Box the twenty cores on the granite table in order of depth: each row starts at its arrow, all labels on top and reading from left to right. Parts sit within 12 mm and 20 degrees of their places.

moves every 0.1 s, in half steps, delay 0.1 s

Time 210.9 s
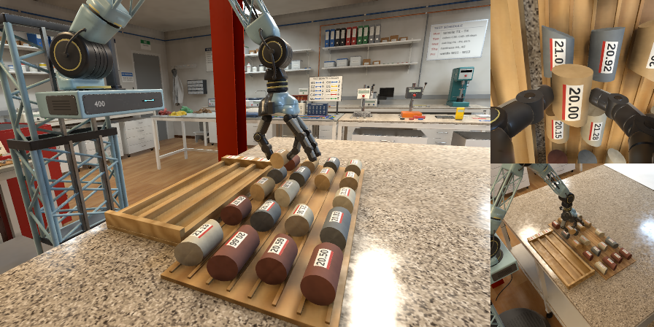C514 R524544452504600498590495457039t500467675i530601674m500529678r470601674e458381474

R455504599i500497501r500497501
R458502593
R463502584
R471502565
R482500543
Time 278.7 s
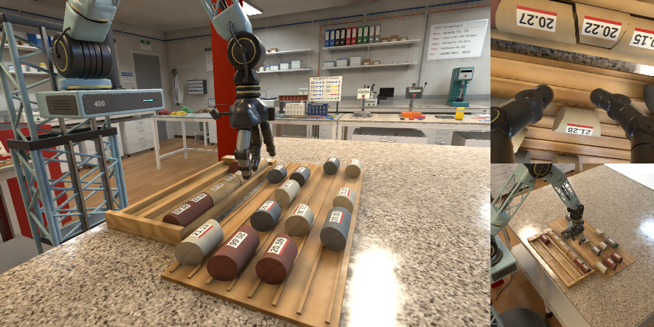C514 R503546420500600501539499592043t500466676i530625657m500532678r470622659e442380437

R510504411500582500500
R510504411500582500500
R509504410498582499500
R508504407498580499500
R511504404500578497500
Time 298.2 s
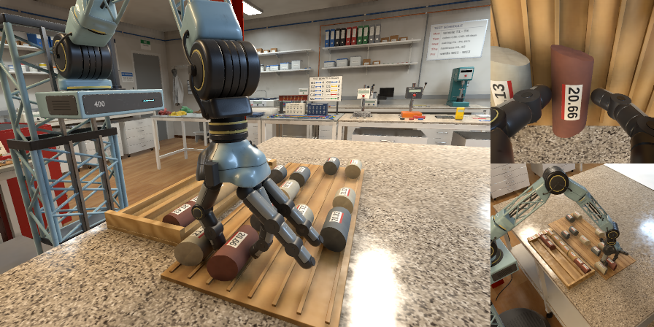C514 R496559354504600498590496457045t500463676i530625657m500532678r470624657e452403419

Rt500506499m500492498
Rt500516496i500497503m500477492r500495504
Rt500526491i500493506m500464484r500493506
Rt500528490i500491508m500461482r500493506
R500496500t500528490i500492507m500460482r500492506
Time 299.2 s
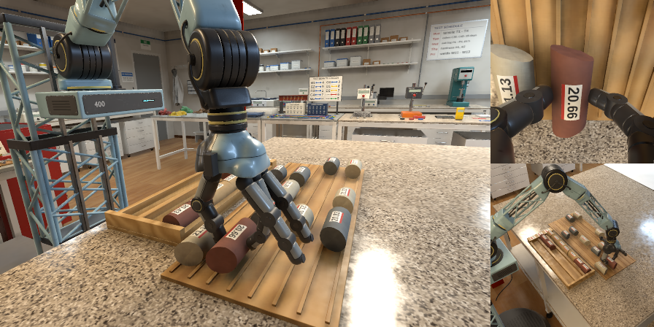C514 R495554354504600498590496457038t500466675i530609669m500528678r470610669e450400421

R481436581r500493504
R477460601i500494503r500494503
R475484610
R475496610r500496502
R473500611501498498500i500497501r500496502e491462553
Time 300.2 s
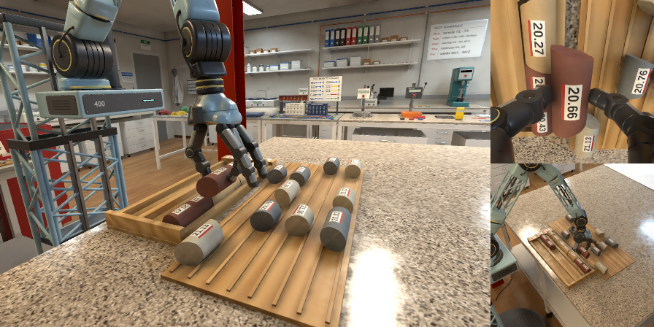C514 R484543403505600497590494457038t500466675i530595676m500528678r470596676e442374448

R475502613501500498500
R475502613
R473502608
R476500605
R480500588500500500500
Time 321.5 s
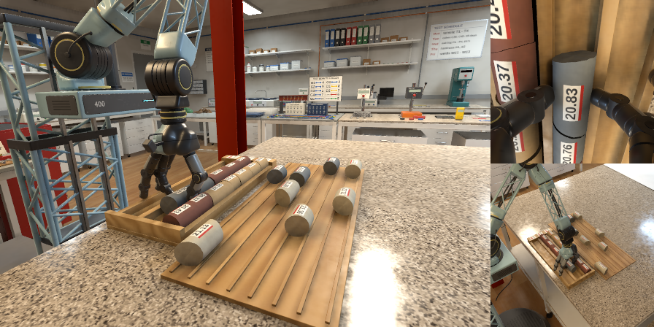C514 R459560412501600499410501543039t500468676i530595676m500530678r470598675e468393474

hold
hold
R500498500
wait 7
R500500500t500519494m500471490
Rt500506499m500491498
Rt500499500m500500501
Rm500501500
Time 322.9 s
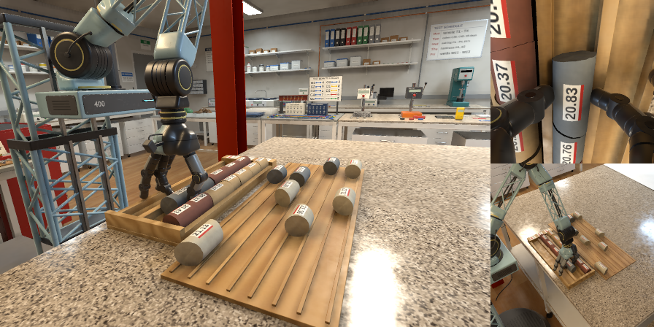C514 R459560413501600499410501543040t500467676i530595676m500531678r470598675e468393474

Rt500499500
hold
R500498500
R500484500
R505464504
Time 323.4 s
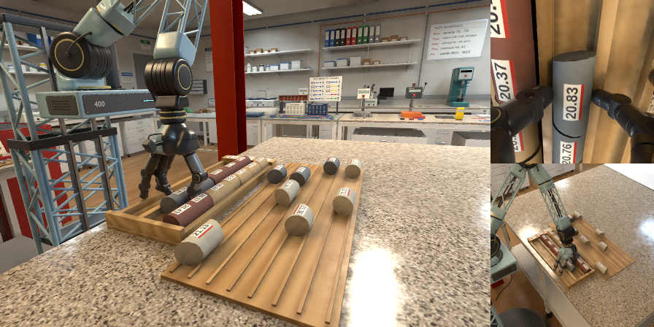C514 R458559413501600499410501543043t500466676i530595676m500533678r470598675e468392474

R522440511500498500500i500502499r500502499
R543432521500490500500t500499500i500515492m500501500r500514492
R571450531502468501500i500517491r500515491
R590474540502446501500i500517490r500513491
R592494540500426503500i500515489r500507495e502502541
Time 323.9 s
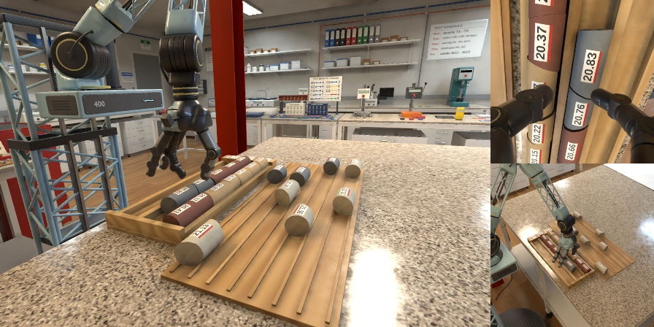C514 R469546418501600500404501529044t500465676i530608669m500533678r470611668e462384485

R584500537500414503500i500513490r500514489e502504525
R574504534500408503500i500510492e501500508
R569504530500408500500r500509492e497496497
R565504529500406500500i500503498r500505496
R562504529500406500500r500504496
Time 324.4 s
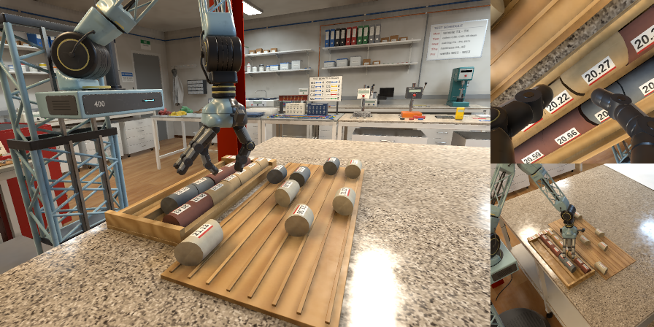C514 R489546427499600499412499453044t500465676i530623658m500533678r470621660e462385491

R560502528500406500500
R559502527500406500500r500502498
R560502528499406502500
R560504528499406502500
R560504528500406500500
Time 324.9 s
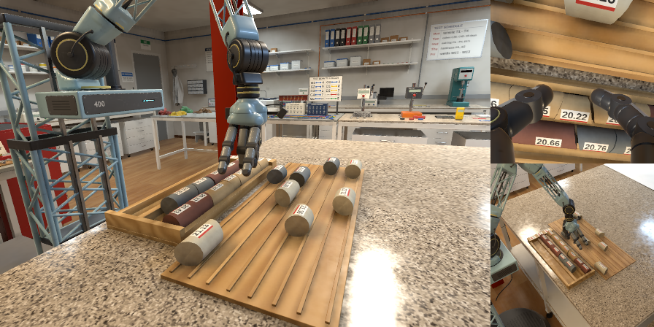C514 R504547434499600498477497403044t500465676i530625657m500533678r470625656e462384488

R560504528500406500500
R563502528500406500500e506506481
R568504532500408500500e507510482
R574504534498410499500e510512479
R578506535500416497500e514516480
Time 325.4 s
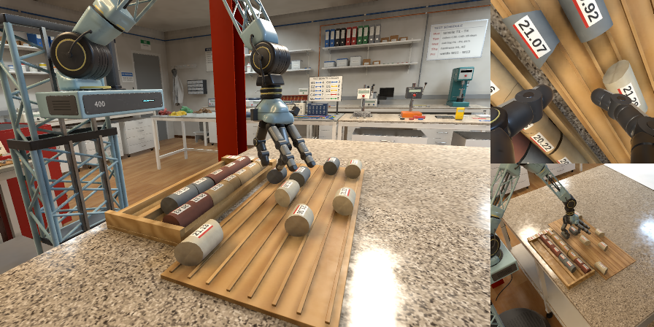C514 R521548442501600497558497418044t500465676i530625657m500533678r470625657e463386483

R584504540501428498500e520524488
R582506539501444498500e524530494
R568504532500468500500e520526501
R543502521498486499500e515518505
R521500510e506508502
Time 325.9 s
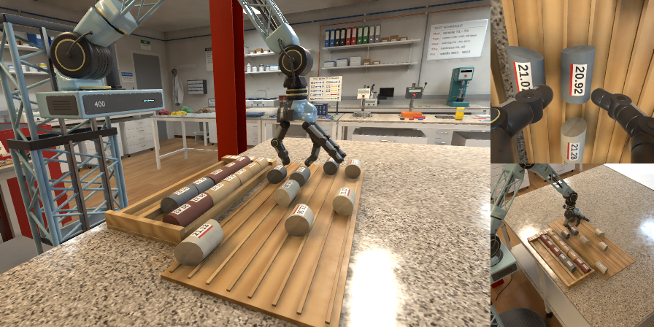C514 R540549451502600498590497457044t500465676i530625657m500533678r470625657e468392481

R507500504501500498500e503502500
hold
hold
R497514500t500499500m500501500
R498530499
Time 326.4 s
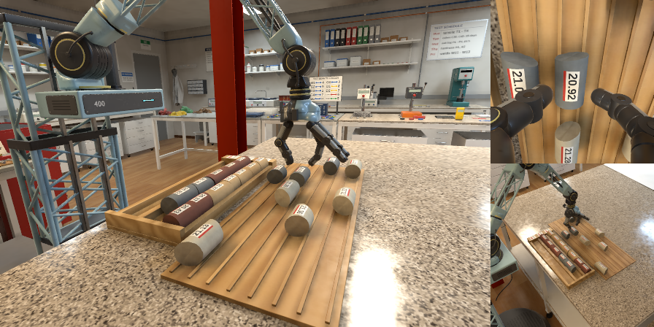C514 R542549452503600498590496457044t500465676i530625657m500533678r470625657e469393482

R498542499
R501542498
R497534500
R498522499
R498510499
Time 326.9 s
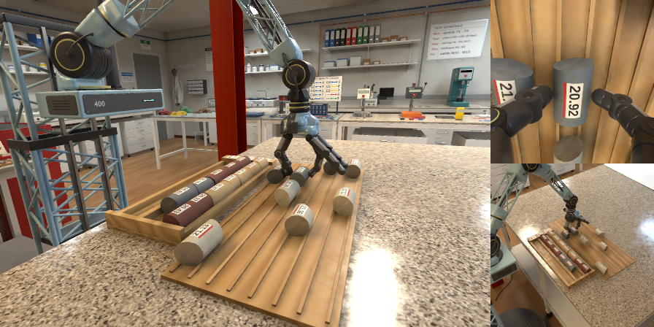C514 R541559452503600498590497457046t500464676i530625657m500534678r470625657e473399480

R500504500
Rt500499500
hold
hold
hold
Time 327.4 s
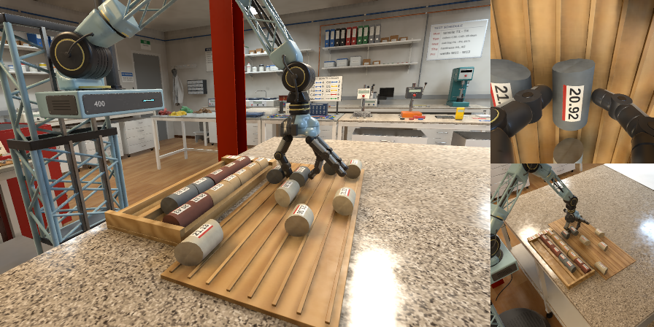C514 R541560452503600498590497457046t500464676i530625657m500534678r470625657e474399480

Rt500502500m500498500
Rt500506500m500495500
hold
Rt500501500m500499500
Rt500510497i500498502m500484495r500496503
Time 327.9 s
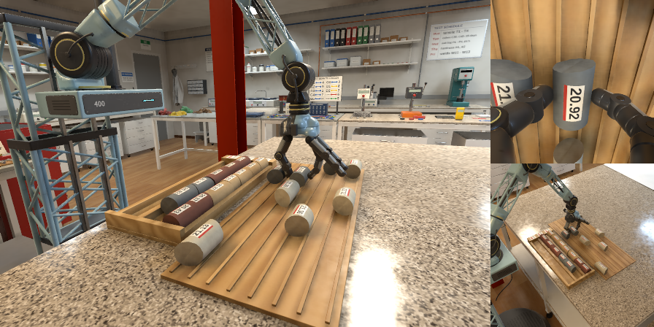C514 R541560452503600498590496457043t500466677i530625657m500532679r470625657e474399480

Rt500520493i500494505m500469488r500493506
R500498500t500527489i500491508m500460482r500493506
R500492500t500527490i500491507m500461483r500492506
R500482500t500527490i500492506m500460483r500492506
R498462499i500492506r500492506
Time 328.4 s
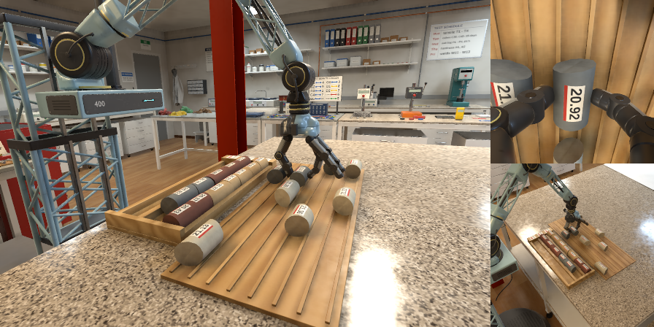C514 R541559452503600498590497457039t500468675i530615665m500531677r470616664e474399480

R494444495i500492505r500492505
R473428482i500492505r500492505
R451426468i500495503r500492505
R427444453i500494503r500492505
R413468444r500492504
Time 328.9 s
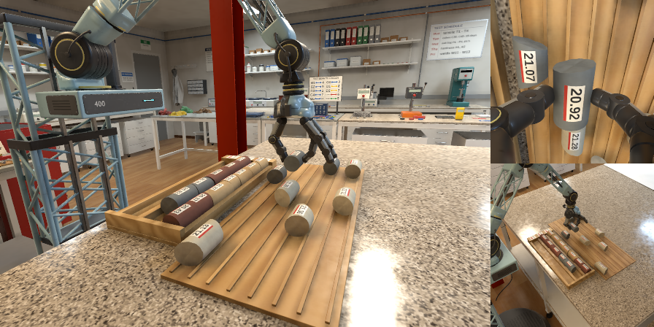C514 R535544447504600498590496457039t500468675i530605671m500531677r470604672e466389479

R408488442
R406496441500502500500i500495502r500496502
R406500441i500495502r500496501
R406502441500500500500
R406502441i500496502r500498501
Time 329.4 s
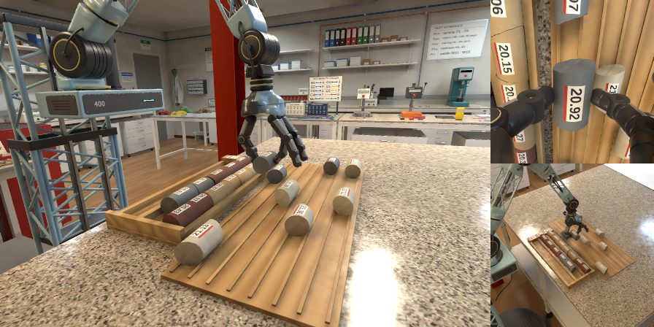C514 R511542432504600498590495457039t500468675i530597675m500531677r470595676e454378468

R403502441
R406502441
R406502441500500500500e459484452
R406502441
R406502441
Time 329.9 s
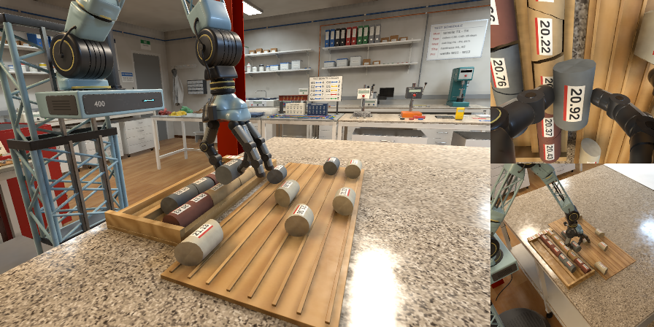C514 R487544417505600498590495457039t500468675i530594677m500531677r470595676e444373455

R406502441498500499500
R406502441
R405500442
R406502443
R411502445
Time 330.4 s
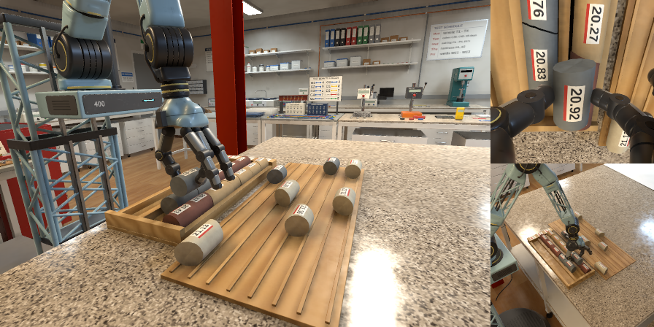C514 R463545402506600497590493457039t500468675i530594677m500531677r470595676e430370440

R418502448
R439500461
R460498473
R482498487
hold
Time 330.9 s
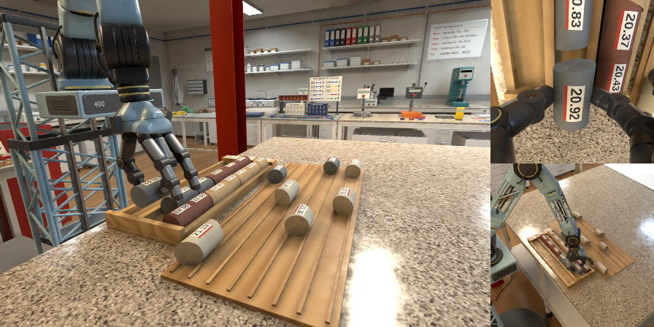C514 R448545391506600497590493457039t500468675i530594677m500531677r470595676e419369429

hold
hold
R504508511
R507520519
R510536519
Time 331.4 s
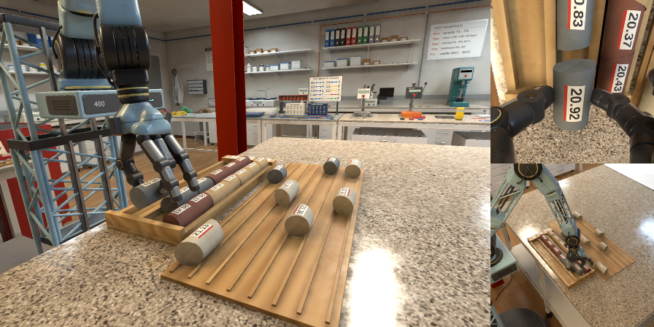C514 R448547392506600497590494457039t500468675i530594677m500531677r470595676e419370429

R507544514498500499500
R503544505
R499540504
R500530503
R499520502
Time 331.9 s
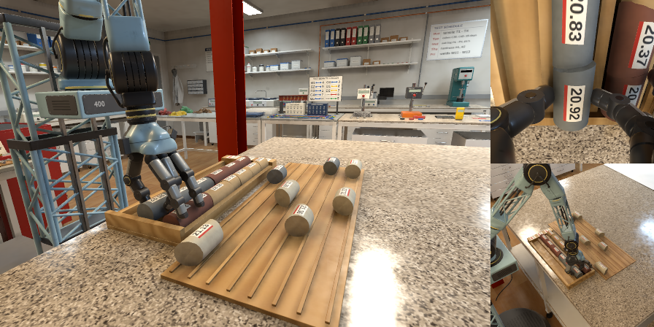C514 R449557394506600496590493457039t500468675i530595676m500531677r470595676e424377422

R499510502
hold
R499504502502500501500
hold
hold
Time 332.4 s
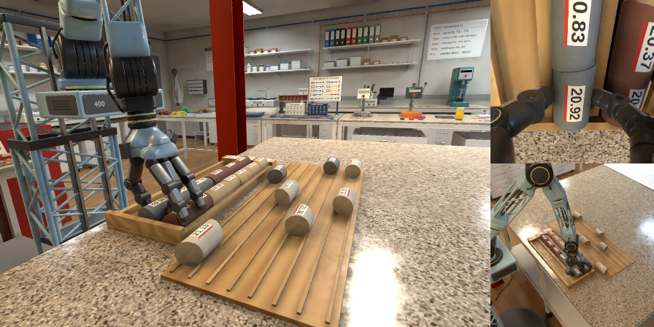C514 R449559394507600497590493457039t500468675i530597675m500531677r470597676e425378420

R500498500
hold
hold
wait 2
R500498500500500500500
hold
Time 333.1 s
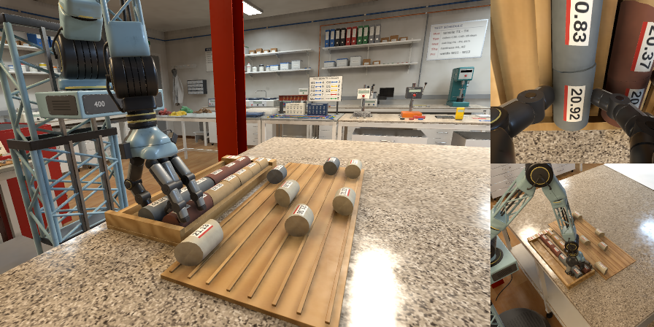C514 R449559394507600497590493457039t500468675i530596676m500531677r470596676e425378420

hold
hold
R500500500t500520494i500499500m500469489
Rt500507498m500489497r500499500
Rt500499500i500501500m500500501r500501500
Ri500500501m500501500r500501500
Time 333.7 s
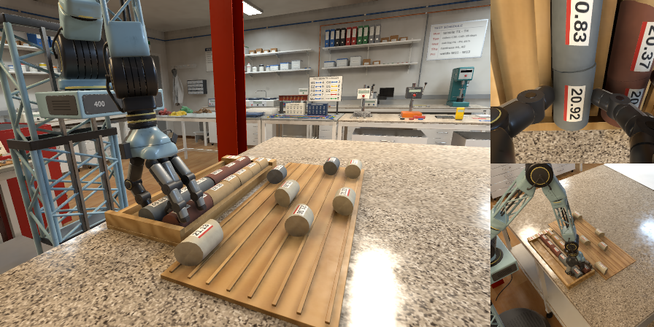C514 R449559394507600497590492457040t500468675i530596675m500531678r470596676e424378420

R499498502t500499500r500500501
R497486503t500498500i500499500m500500499r500499500
R499470504
R515446513i500502499r500501499
R536432526i500515492m500501500r500515491
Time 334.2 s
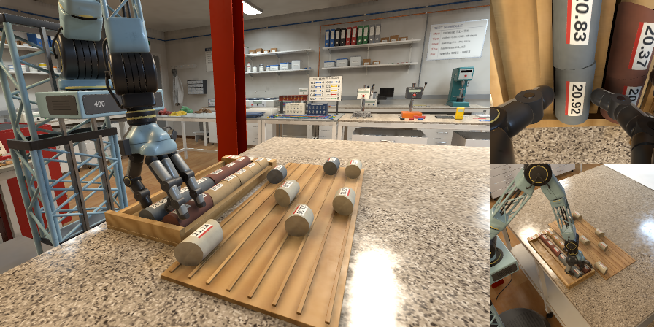C514 R449556394507600497590492457043t500466675i530596676m500532678r470596676e423376422

R564444542t500499500i500517490r500517490
R584468556i500520487r500519488
R597490562i500515489r500514490
R599498563i500512491r500511492
R597502565502500501500r500508494
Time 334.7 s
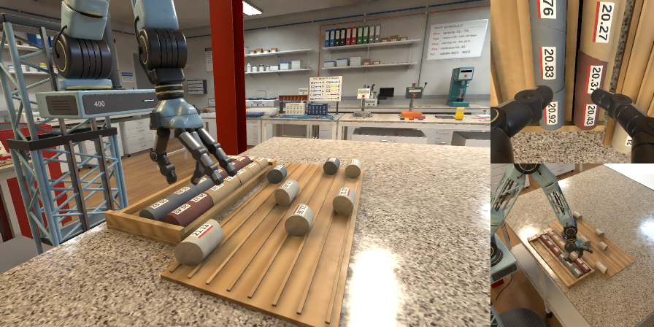C514 R465545405507600497590493457044t500465675i530618663m500533678r470616664e430370440

R597504565i500504497r500505496
R597504565r500502498
R597504565
R596504563i500501498r500503497
R596504563500500500500i500502498
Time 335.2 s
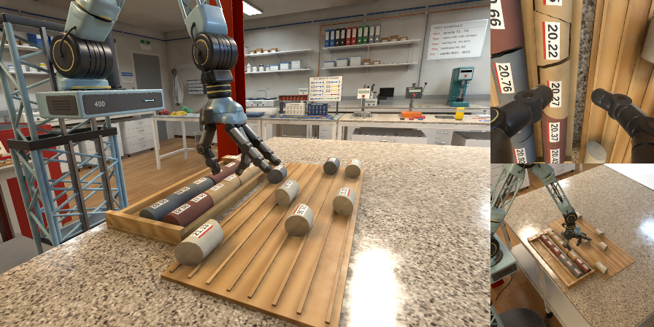C514 R490546422506600497590494457045t500465675i530623659m500533678r470621660e445374456

R597504562i500503497
R597504565i500505496
R597504565500500500500
R596504563i500503497
R597504565i500500499
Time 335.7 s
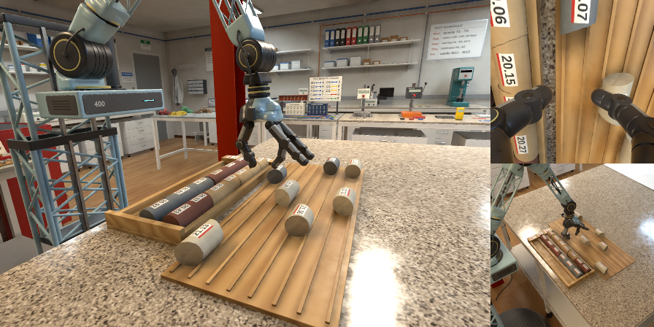C514 R515547439505600498590495457045t500465675i530624657m500533678r470622659e457381471

R597504565500498500500
R596504563e540540552
R597504562i500501500e538542551
R597504565501500498500i500500501e536546547
R596504563i500500501
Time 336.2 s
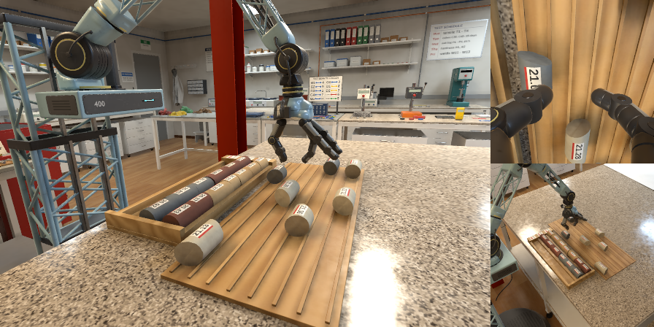C514 R540548455504600498590496457045t500465675i530625656m500533678r470622659e468391485

R596504563
R596502563500500500500
R591504562
R584504556
R566502543
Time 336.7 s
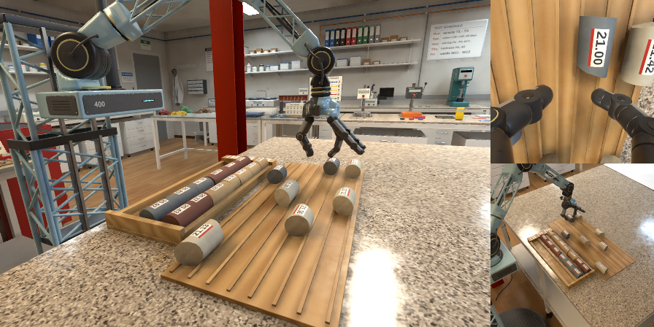C514 R564549472503600498590497457045t500465675i530624658m500533678r470622659e477405495

R545500528
R521500513
hold
hold
hold
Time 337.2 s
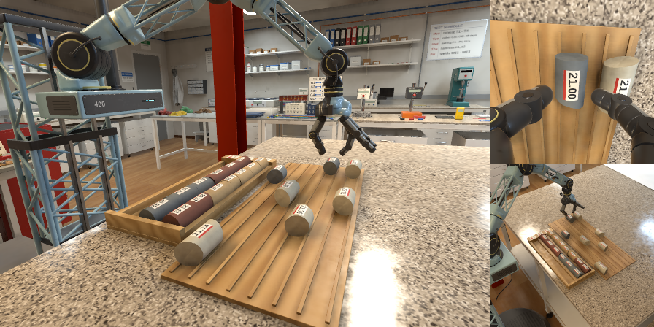C514 R574549479503600498590496457045t500465675i530623658m500533678r470622659e480412498

R500514500t500499501m500501501
R500530500
R500542500
R500542500
R500534500
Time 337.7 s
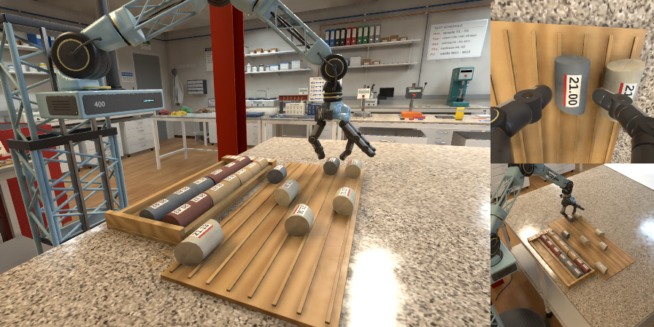C514 R574554479503600498590496457047t500464676i530623658m500534678r470622659e482415498

R498524499
hold
hold
hold
hold
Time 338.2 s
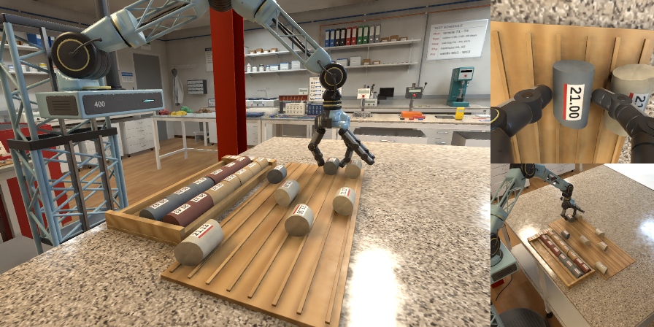C514 R574559479503600498590496457047t500464676i530623658m500534678r470622659e483418497

R500500500t500504500m500496500r500502498
Rt500506500m500494500
hold
Rt500505498i500501499m500492497
Rt500515495i500498502m500476492r500499500
Rt500525491i500494505m500462484r500496503
R500494500t500527490i500491507m500460482r500493505
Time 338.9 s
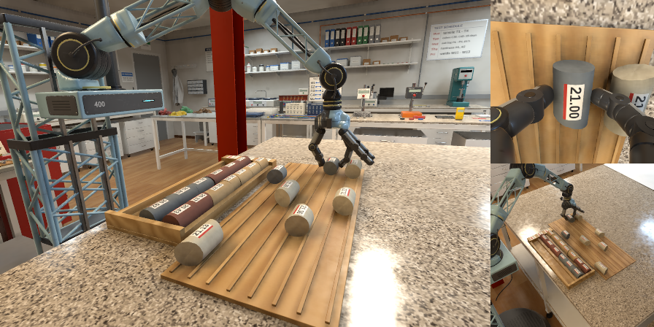C514 R574560479503600498590496457041t500467676i530623659m500531678r470621661e483418497

R500486500t500528490i500490507m500459482r500494504
R498468499i500493505r500496503
R496446499
R476430503i500501499r500501499
R446426511
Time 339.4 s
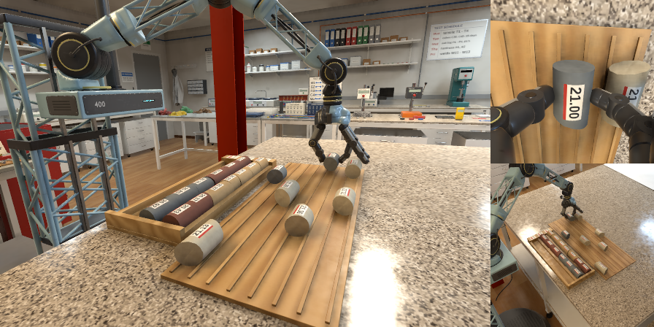C514 R574554478503600498590496457039t500468676i530606671m500530678r470607671e482414497

R413440518
R395462521500500500500
R387486522e445426521
R385498523500500500500e449436520
R385502523e450442515
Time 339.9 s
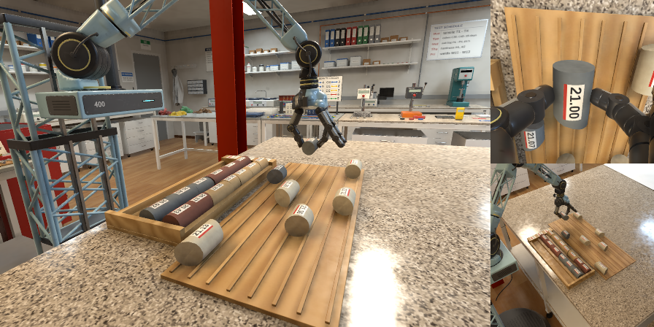C514 R553542482505600498590495457039t500468676i530603673m500530678r470603673e468393501

R384502522e451448511
R384502522500500500500
R384502522
R384502522
R384502522499500502500
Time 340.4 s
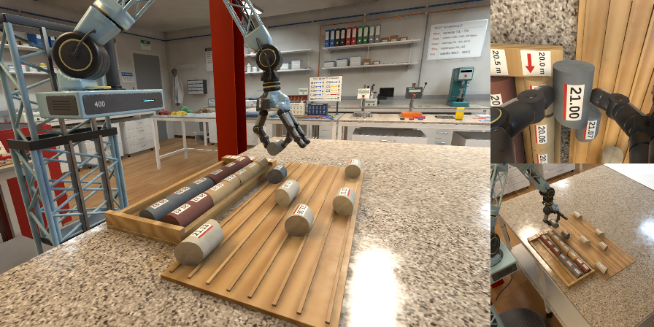C514 R523544488506600498590493457039t500468676i530603673m500530678r470603673e455379503

R385504523
R385504523
R388502520500500500500
R392502521
R408502519
